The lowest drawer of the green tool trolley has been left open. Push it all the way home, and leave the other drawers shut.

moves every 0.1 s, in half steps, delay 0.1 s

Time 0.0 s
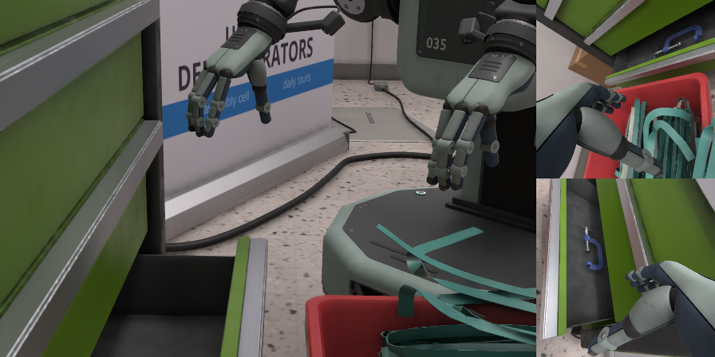C517 R493558493500600501428501430080t513490603i518589604m503590605r489590602e514455554 L553557445500600500571500570081t513510603i518411604m503411605r489410602e603449483

hold
Re483506504
Re462514511
R501500503e450520515 L501498503
R501498503e448522514
R513506499t500503501i500497501m500497500r500497500e460524496
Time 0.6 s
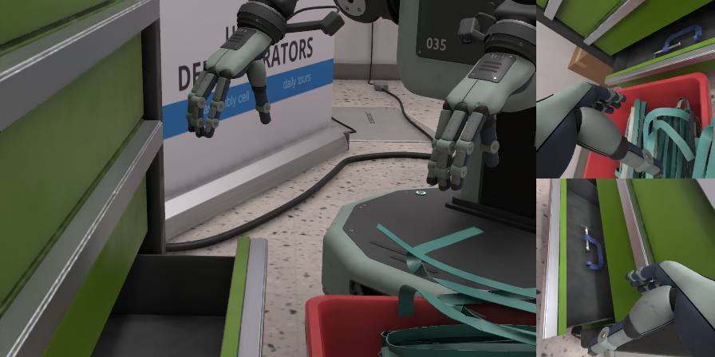C517 R493558494500600501429501430080t513490603i518589604m503590605r489590602e505459557 L553557445500600501571500570081t513510603i518411604m503411605r489410602e603449483

R535520494500502504500t500507501i500493501m500493500r500493500e492518464 L500500500
R559538490500502507500t500510501i500490501m500490500r500490500
R575556486499500509500t500511500i500490500m500489500r500489500
R578572486499500509500t500510500i500490500m500489500r500489500
R571584486499502509500t500511500i500490500m500489500r500489500
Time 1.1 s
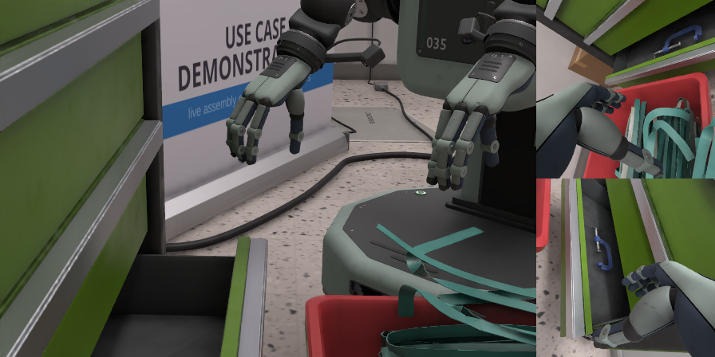C517 R510573490493600501428495430057t513504605i518574606m503575605r490574602e514465537 L553557445500600501571500570081t513510603i518411604m503411605r489410602e603449483

R555592488499502509500t500511500i500489500m500489500r500489500e544586390
R538600493499500509500t500512500i500489500m500489500r500489500e507616404
R520598494499500509500t500511500i500489500m500489500r500489500e492624424
R507588497499502509500t500510500i500489500m500489500r500489500e487616446
R497572501498502506500t500510500i500494500m500490500r500495500e486594467
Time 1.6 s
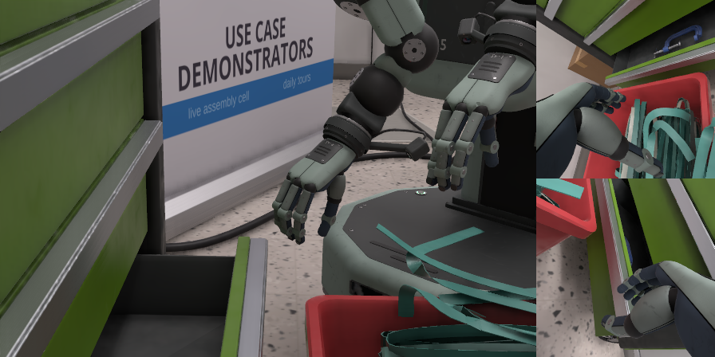C517 R517596488486599500428490431027t513519605i518559606m503559605r490559602e518494513 L552557445500600501571500570081t513510603i518411604m503411605r489410602e603449483

R492556502t500503500i500494500m500495500r500495500
R492536502t500504500i500496500m500496500r500496500
Rt500503499i500497499m500498499
Rt501515495i500491497m500495498
Rt500502500i500499500m500499500
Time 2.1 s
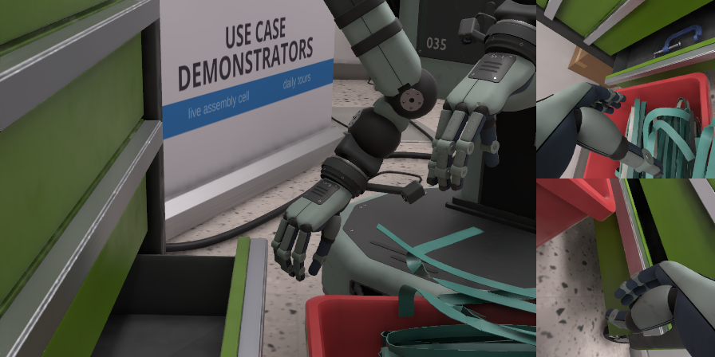C517 R516605488484599500429488431011t513528604i518551605m503552605r490553602e518503511 L553557445500600501571500570081t513510603i518411604m503411605r489410602e603449483

Rt501506498i500496499m500498499
Rt501511496i500494498m500497499
Rt500496502i500503501m500501501
Rt499492503
Rm500503501
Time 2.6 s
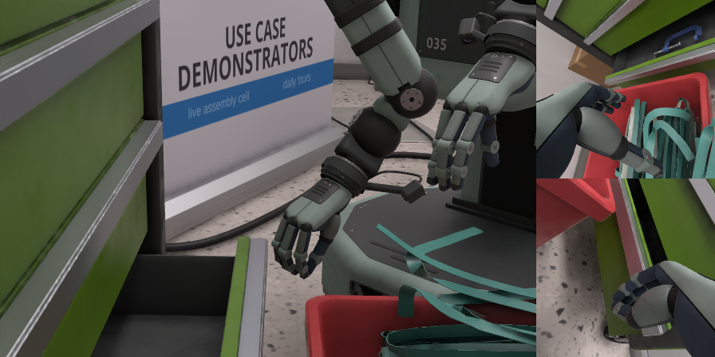C517 R516605488484599500428489431007t513531604i518550605m503551605r490553602e518503511 L553557445500600501571500570081t513510603i518411604m503411605r489410602e603449483

hold
hold
R483498501500502504500
R466498502499506509500
R451500502497510512500
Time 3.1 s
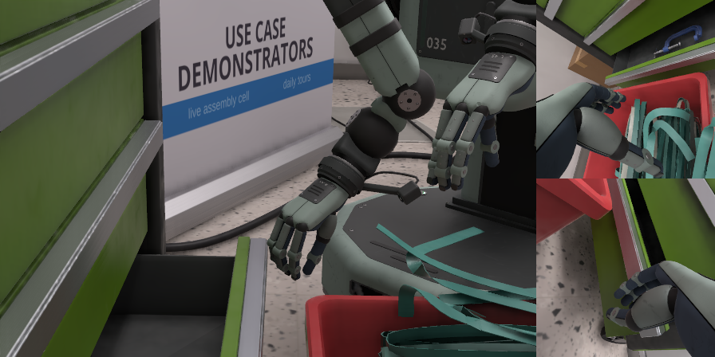C517 R512604488482598500428486432013t512526605i518552606m503552605r490551602e517503511 L553557445500600501571500570081t513510603i518411604m503411605r489410602e603449483

R437500505496512517500
R426500505497514519500r499504501
R422500503495516518500
R420498503494516520500r498505501 L502498501
R420498503496516521500r498506501
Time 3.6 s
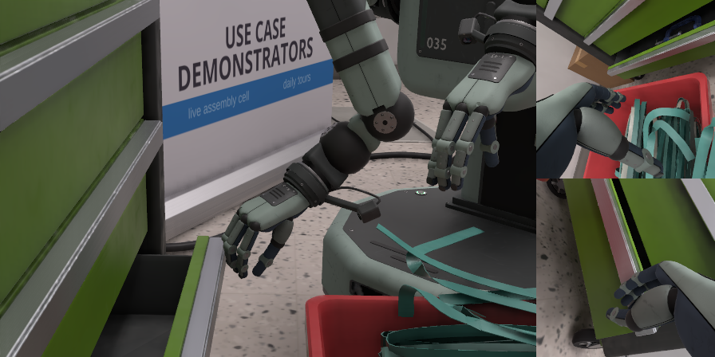C517 R494605488465594499423471443013t512526605i518552606m503552605r490550601e516508510 L553557445500600501571500570081t513510603i518411604m503411605r489410602e603449483

R427498503497514519500
R433498505496512517500r498507501
R443498504497510512500
R451498502497506508500r499506502 L499498502
R461498501
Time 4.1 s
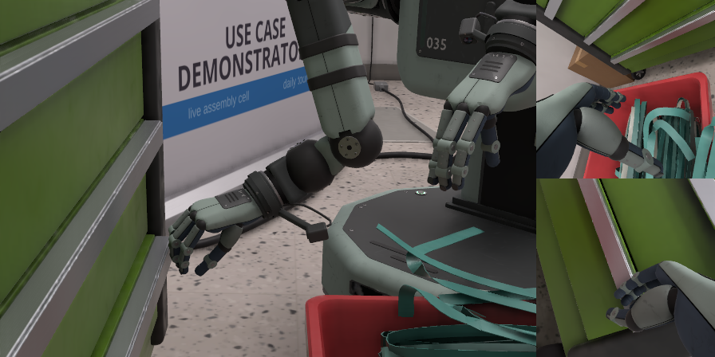C517 R477604488453588501423459452013t512526605i518552606m503552605r489554602e513512511 L553557445500600501571500570081t513510603i518411604m503411605r489410602e603449483

R470500502
R472502503
R471504505m500504502r499511503
Rm499507503r498514504 L499500502
Rm499511504r498517505
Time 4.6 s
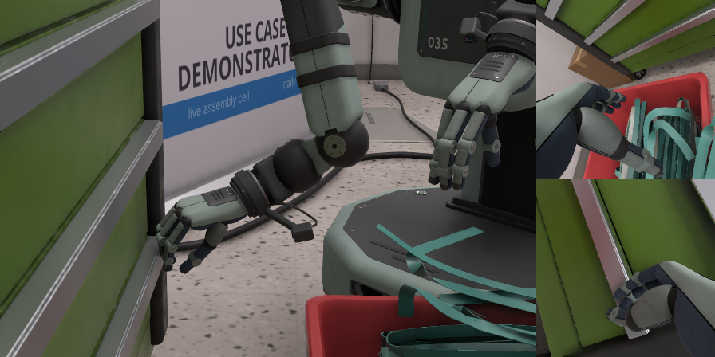C517 R474603487452588500423458451009t512526605i518552606m504544602r490544599e512512511 L553557445500600501571500570081t513510603i518411604m503411605r489410602e603449483

Rm499513505r498519505 L497500501
Rm498515505r498521506
R483508508m498516506r498523506 L499498502
R507504507500500493500t500497500i500504500m498522505r498524505
R537500505501498487500t500493500i500507500m497525504r498530503
R568488501501496484500t500490500i500510500m498525500r499531499e506472502
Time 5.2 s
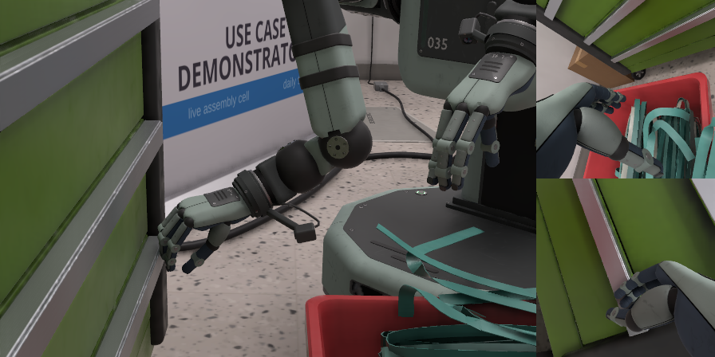C517 R477604488454589501422460451018t512525605i518554606m503557607r489557603e513511511 L552557445500600501571500570081t513510603i518411604m503411605r489410602e603449483

R593474500502494482500t500489500i500511500m500513498r500526496
R594462498502494482500t500488500i500511500m501503498r501503498
R585456497501496484500t500488500i500511500m502500499r501494500 L502498501
R567458500500496488500t500488500i500511500m501503500r501494501
R545464500501498491500t500488500i500511500m501507500r500502501
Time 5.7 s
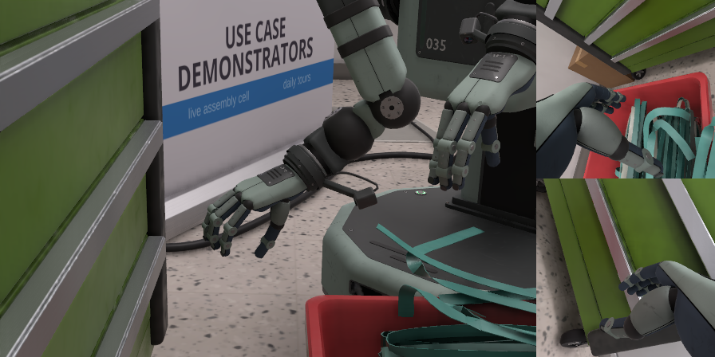C517 R501594488468595500420473447055t512506605i518572606m503575605r490577602e519499511 L553557445500600501571500570081t513510603i518411604m503411605r489410602e604449483

R521480501t500488500i500511500m500509500r500508500
Rt500489499i500511499m500510500r500510500
R501500503t500491498i500509498m500510500r500509500
Rr500506500
hold
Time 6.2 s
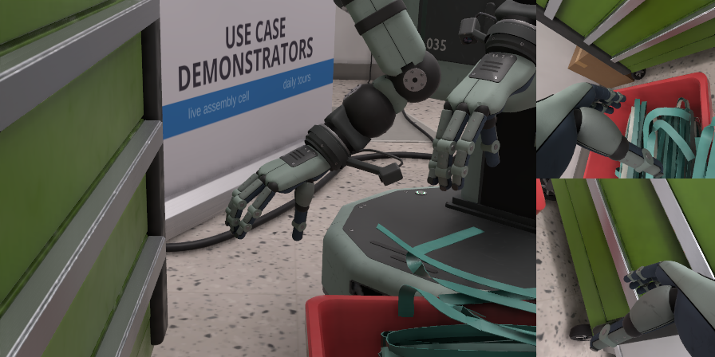C517 R504592488470595501419475447080t512491604i518587605m503588606r489589602e520496512 L553557445500600501571500570081t513510603i518411604m503411605r489410602e603449483

hold
hold
hold
hold
R500498500
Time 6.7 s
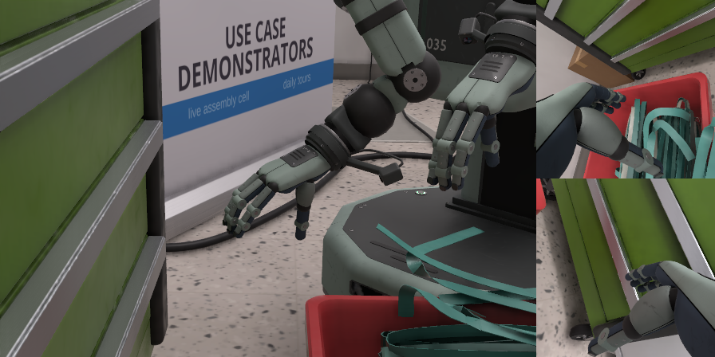C517 R504592488470595501419475447080t512489603i518589604m503590605r489590602e520496512 L553557445500600501571500570081t513510603i518411604m503411605r489410602e603449483

hold
hold
hold
hold
hold
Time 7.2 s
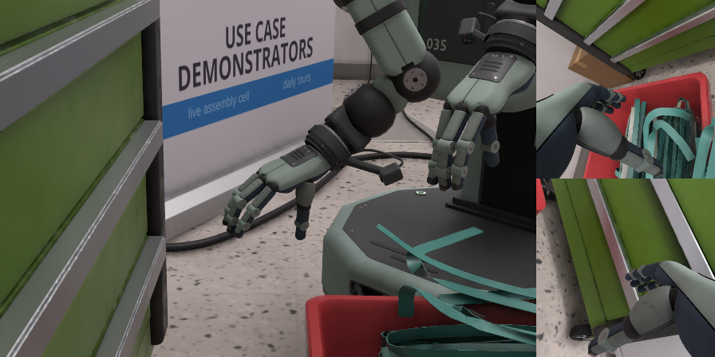C517 R504592488470595501419475447080t512489603i518589604m503590605r489590602e520496512 L553557445500600501571500570081t513510603i518411604m503411605r489410602e603449483

done
